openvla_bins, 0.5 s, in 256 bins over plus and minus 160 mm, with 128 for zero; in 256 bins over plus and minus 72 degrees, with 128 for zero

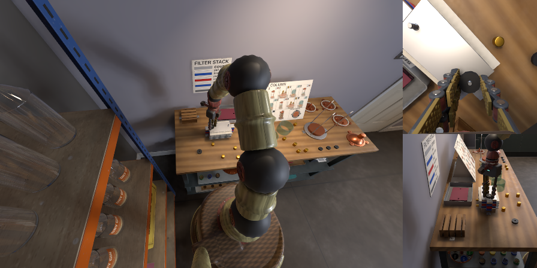R 72 -58 1013, 0 55 83, -56 69 -46, 32. Base. Camera 927, 0 -55 -83

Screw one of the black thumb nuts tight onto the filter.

128 128 128 128 159 173 84 128 128 128
